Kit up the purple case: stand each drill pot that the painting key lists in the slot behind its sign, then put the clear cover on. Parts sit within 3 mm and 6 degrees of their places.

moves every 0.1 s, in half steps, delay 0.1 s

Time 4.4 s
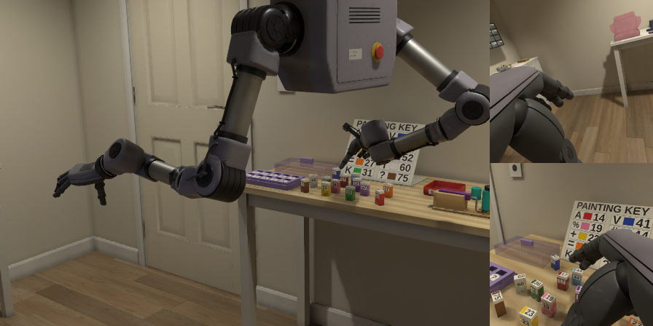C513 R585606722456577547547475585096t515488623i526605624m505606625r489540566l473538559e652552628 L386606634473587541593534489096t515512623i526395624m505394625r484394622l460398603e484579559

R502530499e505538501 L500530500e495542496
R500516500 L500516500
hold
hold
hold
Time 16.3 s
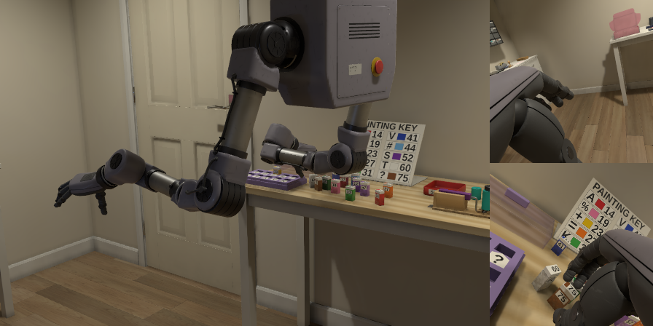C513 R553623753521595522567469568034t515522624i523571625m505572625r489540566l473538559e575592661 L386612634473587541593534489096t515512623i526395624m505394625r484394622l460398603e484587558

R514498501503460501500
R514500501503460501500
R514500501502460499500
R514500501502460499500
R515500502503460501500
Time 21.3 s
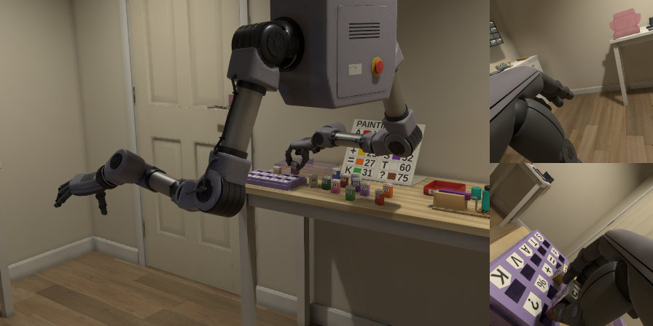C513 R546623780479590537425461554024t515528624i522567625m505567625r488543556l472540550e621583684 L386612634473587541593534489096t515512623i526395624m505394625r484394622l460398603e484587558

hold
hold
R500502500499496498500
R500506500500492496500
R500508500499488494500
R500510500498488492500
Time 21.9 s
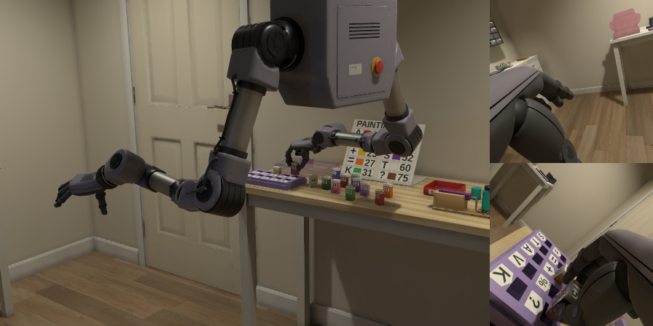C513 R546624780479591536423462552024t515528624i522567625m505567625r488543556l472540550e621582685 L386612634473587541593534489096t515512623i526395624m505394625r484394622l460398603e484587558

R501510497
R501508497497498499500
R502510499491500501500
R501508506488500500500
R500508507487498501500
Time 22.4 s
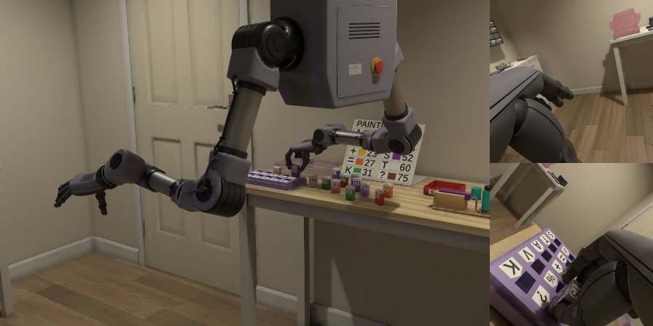C513 R546626780480593532420466549024t515528624i522567625m505567625r488543556l472540550e621582687 L386612634473587541593534489096t515512623i526395624m505394625r484394622l460398603e484587558

R500508507485498502500
R501508509485500502500
R501508509487500501500
R500510507487500501500
R501510506488500500500
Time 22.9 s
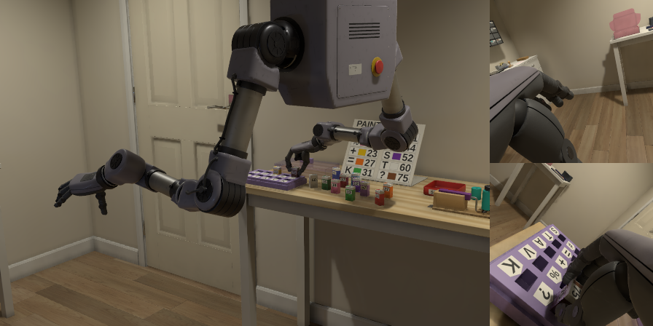C513 R546629781479596520420471552024t515528624i522567625m505567625r488543556l472540550e619580692 L386612634473587541593534489096t515512623i526395624m505394625r484394622l460398603e484587558

R500510504493500500500
R499508503496500500500
hold
R500500500502500499500
hold
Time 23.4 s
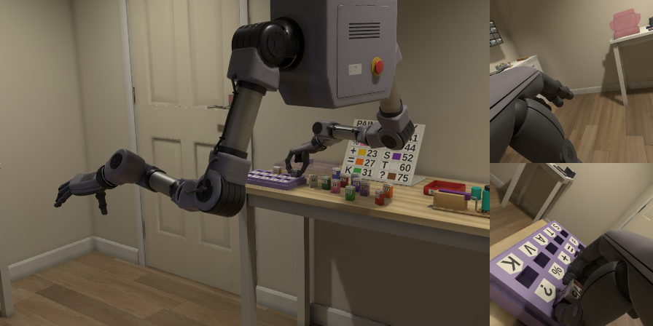C513 R546630782479597514420475554024t515528624i522567625m505567625r488543556l472540550e618579695 L386612634473587541593534489096t515512623i526395624m505394625r484394622l460398603e484587558

hold
hold
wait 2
Rt500509498i500496499m500496499
R500498500t500502500i500499500m500499500
Rt500499500i500501500m500501500
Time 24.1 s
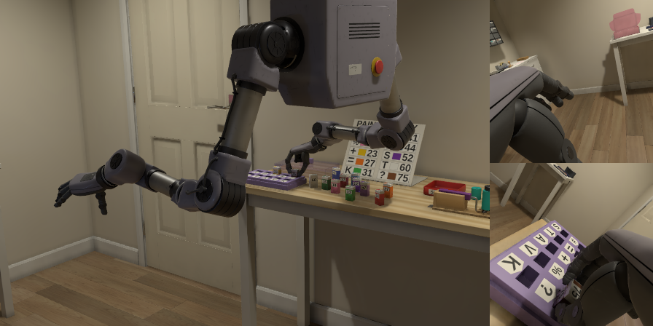C513 R546630782479597515419474553024t515528624i522567625m505567625r488543556l472540550e618579694 L386612634473587541593534489096t515512623i526395624m505394625r484394622l460398603e484587558

R500498500
R500498500t500500499i500501500m500501500
R500494500t500499500i500501500m500501500
R500476500t500496500i500504500m500504500
R503458498500502500500
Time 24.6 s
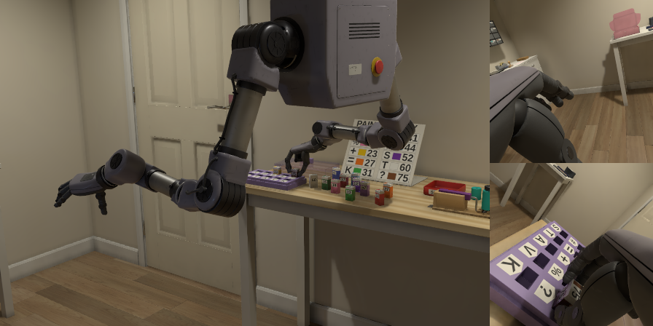C513 R546629782479597515419474553029t515526624i522569625m505569625r488543556l472540550e619579695 L386612634473587541593534489096t515512623i526395624m505394625r484394622l460398603e484587558

R518454487500510500500t500496500r500499503l500499503
R536462474500518500500r500498506l500499504
R551476460501528502500r500497507l500499504
R557488454501534502500t500502500i500499500m500499500r500499507l500498507
R556498453501538502500t501500500
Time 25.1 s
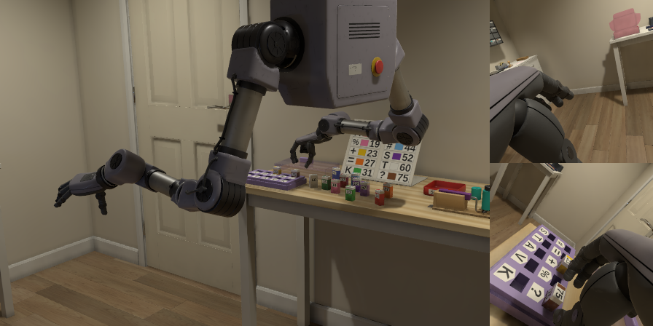C513 R553620777481597518427474563036t515521624i523573625m505572625r489540561l473539554e630575690 L386612634473587541593534489096t515512623i526395624m505394625r484394622l460398603e484587558

R551500457503538501500t501505500m500498500l500499503
R551500460503538501500t500501500m500499500r500500501l500500501
R549502461500538500500t500499500m500501500
R547502462500540500500t500505499i500497500m500497500r500500499l500500499
R546502463500540500500t500501500i500499500m500499500r500500501l500501500
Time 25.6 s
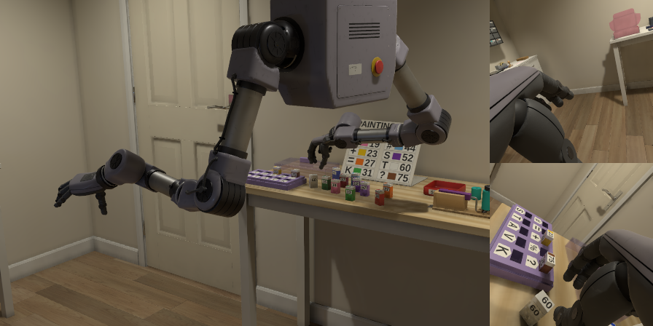C513 R567619767488596524452473583033t515524624i523572625m505571625r489540566l473537559e642573677 L386612634473587541593534489096t515512623i526395624m505394625r484394622l460398603e484587558

R544502464502538499500t500500501i500501500m500500501r500500501l500500501
R543500467502538499500t500505499i500497499m500497499r500500499l500500499
R542500465501538502500t500499500i500499500m500499500r500500499l500499500
R543500467501538502500t500503499m500498499
R543502467502538499500t500497501i500500501m500501501r500500501l500500501
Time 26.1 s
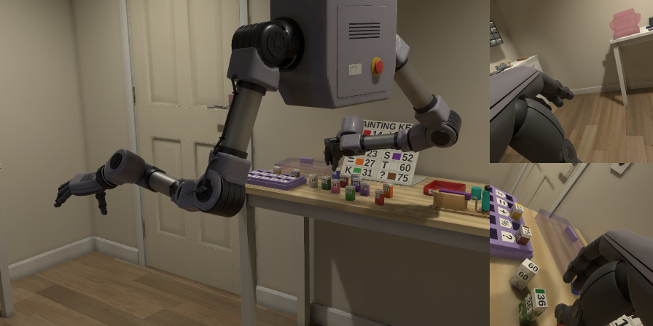C513 R578619757496596528484472595026t515528624i522569625m505568625r489540565l473538559e645573666 L386612634473587541593534489096t515512623i526395624m505394625r484394622l460398603e484587558

R541502468502538499500
R542502465502538499500
R543500467500538500500
R544500464500538500500
R545500466500538500500
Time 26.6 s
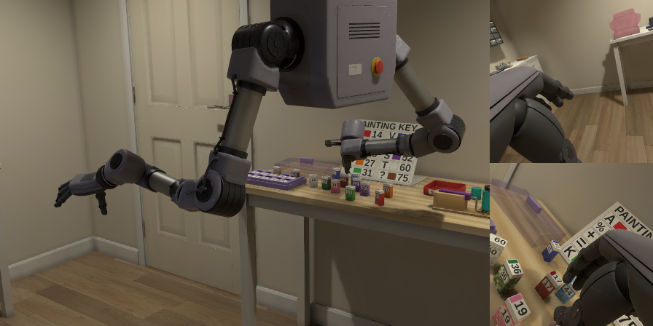C513 R590619749506596529517471594029t515525625i522569626m505569626r489540566l473537560e644575656 L386612634473587541593534489096t515512623i526395624m505394625r484394622l460398603e484587558

R547500465502538499500
R547502465502538499500
R551502460500538500500
R554502458500538500500
R560506457502538499500
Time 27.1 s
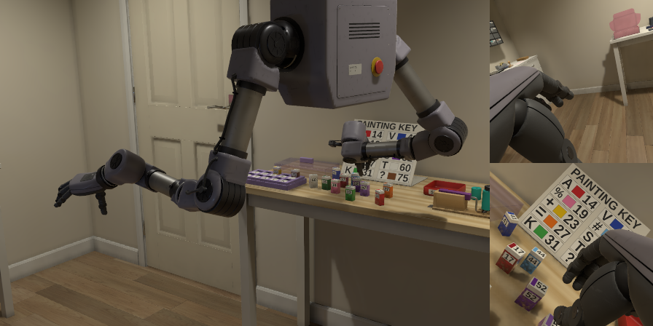C513 R603620739515595526548470582029t515525625i522569626m505569626r489540566l473537560e643575649 L386612634473587541593534489096t515512623i526395624m505394625r484394622l460398603e484587558

R561512454502536499500
R555516460499526498500
R543518470499516498500
R525512483
hold
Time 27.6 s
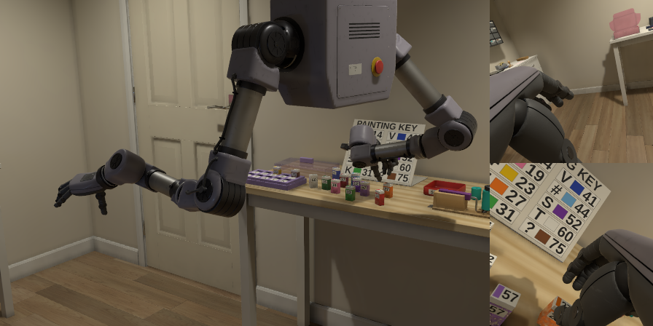C513 R618623728522595522568469567029t515525625i522569626m505569626r489540566l473537560e648570644 L386612634473587541593534489096t515512623i526395624m505394625r484394622l460398603e484587558

hold
R500500500
hold
hold
R506514506
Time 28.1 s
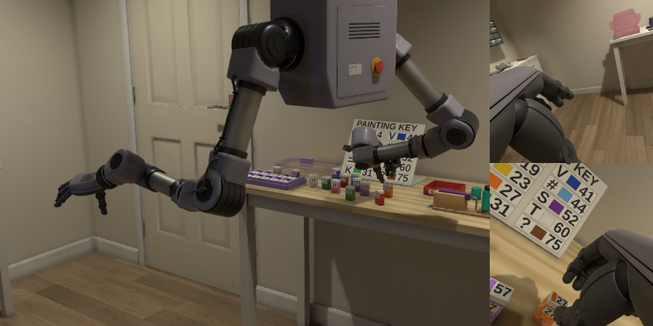C513 R619623727522595522568469566029t515525625i522569626m505569626r489540566l473537560e648570644 L386612634473587541593534489096t515512623i526395624m505394625r484394622l460398603e484587558

R511528510
R511534510
R506534506498502501500t500503500i500498500m500497500
R501528502t500506500i499494500m500494500
R500520500t500506500
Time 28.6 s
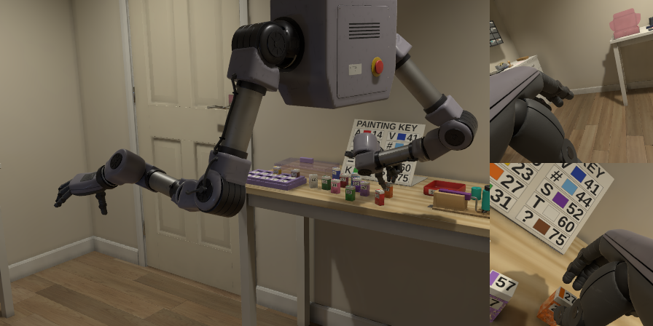C513 R620630729522595521568469566028t515525625i522568626m505569626r489540566l473537560e647571645 L386612634473587541593534489096t515512623i526395624m505394625r484394622l460398603e484587558

R500510500t500505500i499494500m500494500
R501504502t500505500i499494500m500494500
Rt500500499i500496500m500497500
Rt501507498i500497499m500497498r500500499l500500499
Rt502514495i500495497m500495496r500500497l500500497
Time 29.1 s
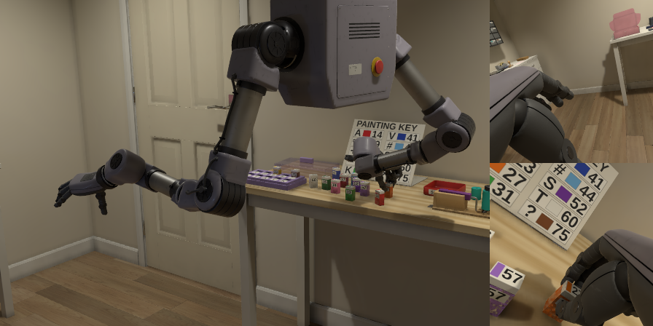C513 R621632729522595521569470566016t515530625i522561626m505561626r489540566l473537560e646572644 L386612634473587541593534489096t515512623i526395624m505394625r484394622l460398603e484587558

R500498500t502520494i499493497m500493496
R500482500t502518494i499492497r500500497l500500497
R500462500r500500497l500500498
R500434500t501516495l500500498
R500412500r500500497l500500498
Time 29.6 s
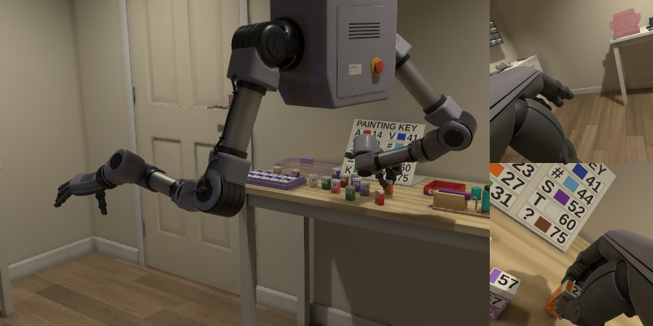C513 R621629729522595521569470566013t515533624i522561625m505561625r489540562l473537556e648570645 L386612634473587541593534489096t515512623i526395624m505394625r484394622l460398603e484587558

R500412500
R500428500r500501497l500501498
R500458500
R500486500
Rt502516495r500501498l500501498
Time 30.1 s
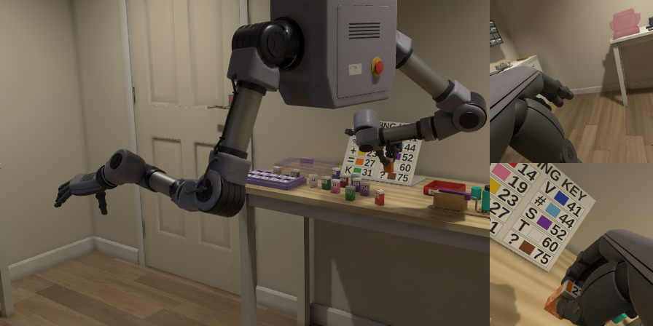C513 R621610729522595521569470566013t515532624i522561625m505561625r488541558l473538553e659559656 L386612634473587541593534489096t515512623i526395624m505394625r484394622l460398603e484587558

hold
B501500500
B510500505
B525499512
B539498518
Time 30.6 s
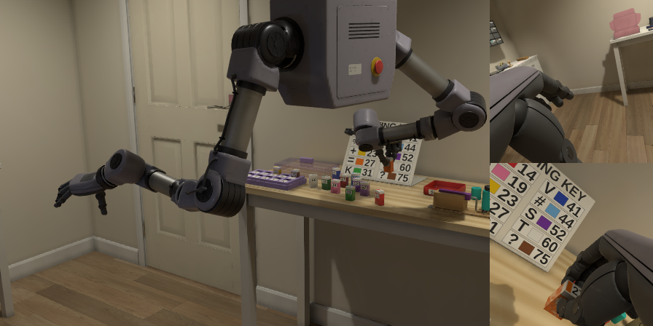C513 R620610730522595521569470566013t515532624i522561625m505561625r488542556l472539551e658559657 L385613633473587541593534489096t515512623i526395624m505394625r484394622l460398603e483587559

B544498520
B539499518
B523499511
hold
hold
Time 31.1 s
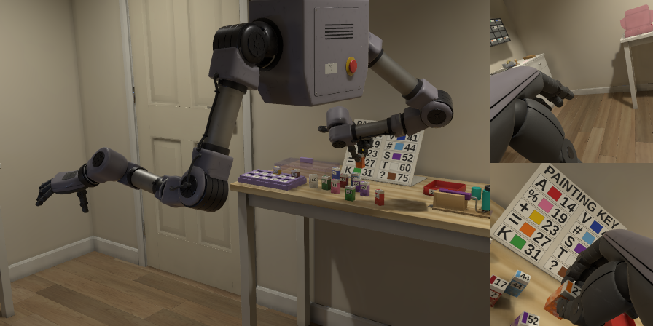C513 R599610748520595522565470570013t515532624i522561625m505561625r488542556l472539551e642559677 L370612638470587539594535495096t515512623i526395624m505394625r484394622l460398603e474587568

hold
hold
hold
hold
R481500512
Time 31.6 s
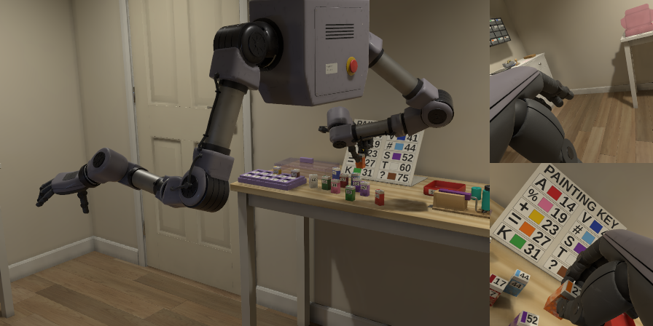C513 R600610747521595522564470570013t515532624i522561625m505561625r488542556l472539551e643559677 L372612637470587539594534495096t515512623i526395624m505394625r484394622l460398603e474587568

R458502528
R431502545503498501500
R418502554504498500500
R410504560505496502500
R405504565505496502500
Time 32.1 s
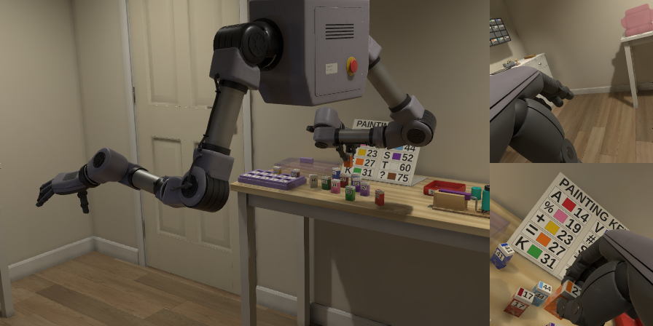C513 R588610755520595523564469570013t515532624i522561625m505561625r488542556l472539551e626576675 L372612637470587539594535495096t515512623i526395624m505394625r484394622l460398603e474587568

R409504563507496501500
R408504561507496501500
R404504563507496501500
R406502562507496501500
R405502565508496503500
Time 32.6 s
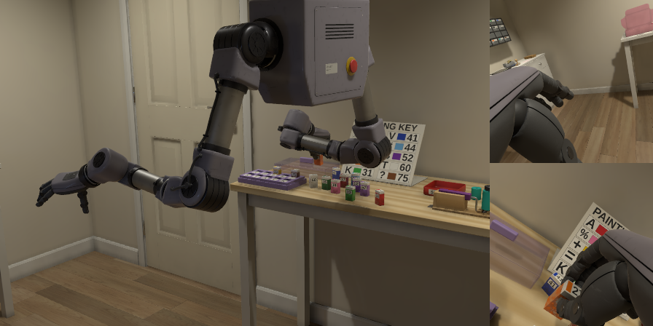C513 R563611772519594529562466571013t515532624i522561625m505561625r488542556l472539551e593591682 L372612637470587539594535495096t515512623i526395624m505394625r484394622l460398603e474587568

R407504564506496503500
R408504561505496502500
R406504562505496502500
R408506561505496502500
R410510562505496502500
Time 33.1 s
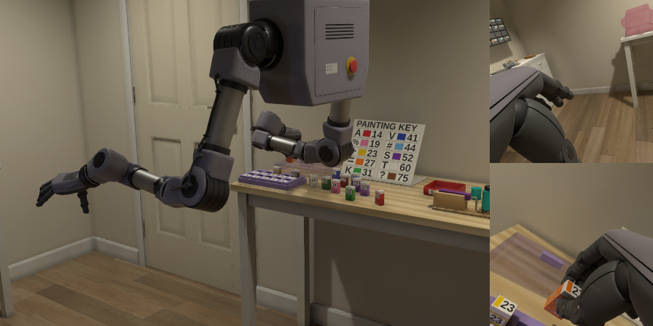C513 R538612789517592534560463571013t515532624i522561625m505561625r488542556l472539551e567591693 L372612637470587539594535495096t515512623i526395624m505394625r484394622l460398603e474587568

R424524553505496502500
R440538540
R468548521m500494498r500501500l500501500
R490542507
R502530499501500502500
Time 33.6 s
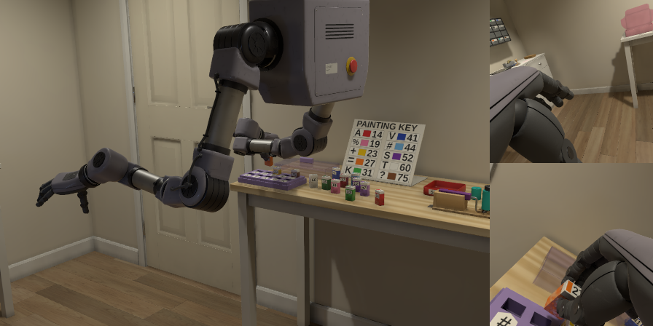C513 R520620801516591537559461571014t515533624i522561625m505561625r488543556l472540551e550585702 L372612637470587539594535495096t515512623i526395624m505394625r484394622l460398603e474587568

hold
R500502500
hold
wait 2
R501502502
R501506502498502501500
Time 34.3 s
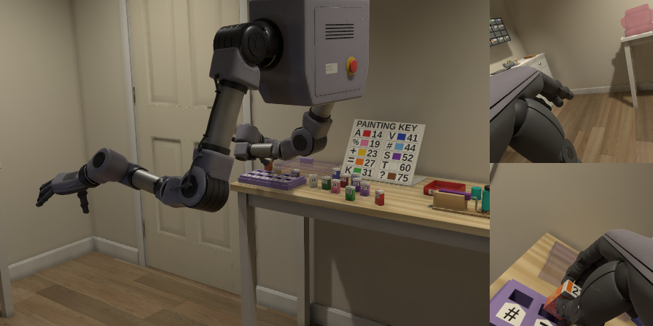C513 R520623801515591538559461571014t515533624i522561625m505561625r488543556l472540551e550585702 L372612637470587539594534495096t515512623i526395624m505394625r484394622l460398603e474587568

R500510504498504501500
R498510501
R500508496
R502508495496500500500
R501508502489498501500
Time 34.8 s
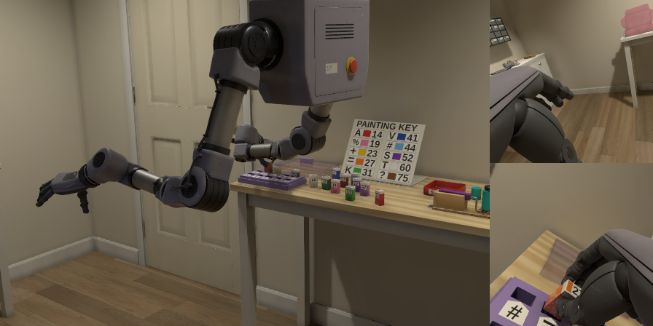C513 R520625801515592537560462570014t515533624i522561625m505561625r488543556l472540551e549584703 L372612637470587539594534495096t515512623i526395624m505394625r484394622l460398603e474587568

R500508509486498503500
R500510509485500501500
R502510508485500501500
R500508509487500500500
R502510508487500500500
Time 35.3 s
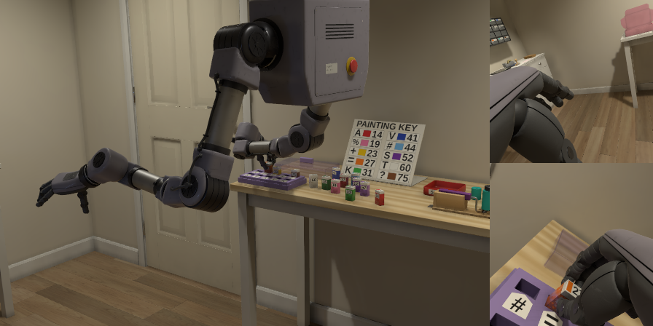C513 R520628802514596526560471574013t515533624i522561625m505561625r488543556l472540551e548582706 L372612637470587539594534495096t515512623i526395624m505394625r484394622l460398603e474587568

R499510507489500501500
R501510506489500501500
R502510504
hold
hold
